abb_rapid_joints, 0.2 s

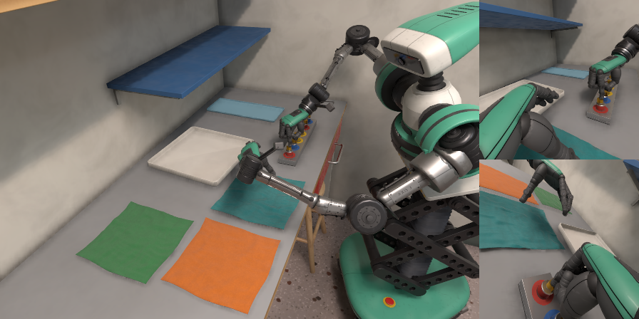R joints -30 115 33 134 48 -29 67, 486 -135 72, 14 19 -97, 87 44 22, 0, tips 21 44 80, 18 45 123, 6 44 74, -10 40 66, -22 39 59. L joints 65 17 -23 68 96 -88 -27, 580 34 115, -40 -54 -74, -45 82 -35, 96, tips 15 12 123, 21 -106 124, 4 -106 125, -12 -107 122, -28 -104 102. Torso joints 151. Base. Camera 582 979 760, 7 -82 -56, -100 -5 -5
T_ROB_R: MoveAbsJ [-29.9,114.9,33.0,134.5,48.3,-28.8,66.7], vmax, fine, tool0;
T_ROB_R: g_MoveTo 0.0;
T_ROB_R: Set_thumb [21.0,43.6,80.4];
T_ROB_R: Set_index [18.0,44.6,123.3];
T_ROB_R: Set_middle [5.7,43.9,73.9];
T_ROB_R: Set_ring [-10.0,40.1,66.3];
T_ROB_R: Set_little [-22.1,38.7,59.5];
T_ROB_L: MoveAbsJ [64.9,17.0,-23.4,68.2,95.6,-87.6,-27.3], vmax, fine, tool0;
T_ROB_L: g_MoveTo 96.0;
T_ROB_L: Set_thumb [15.1,12.1,123.1];
T_ROB_L: Set_index [21.1,-105.7,124.2];
T_ROB_L: Set_middle [4.0,-106.2,125.3];
T_ROB_L: Set_ring [-12.5,-106.9,121.5];
T_ROB_L: Set_little [-28.1,-104.4,102.2];
Set_torso [151.2];
Set_base [0.0,0.0,0.0];

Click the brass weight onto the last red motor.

T_ROB_R: MoveAbsJ [-31.2,115.2,33.2,134.2,47.2,-28.7,67.5], vmax, fine, tool0;
T_ROB_R: Set_thumb [21.1,44.4,79.9];
T_ROB_R: Set_index [17.0,47.7,124.4];
T_ROB_R: Set_middle [5.7,43.9,73.8];
T_ROB_R: Set_ring [-10.0,40.3,66.6];
T_ROB_R: Set_little [-22.0,38.8,59.4];
T_ROB_L: MoveAbsJ [65.1,16.9,-23.5,67.9,95.6,-87.6,-27.4], vmax, fine, tool0;
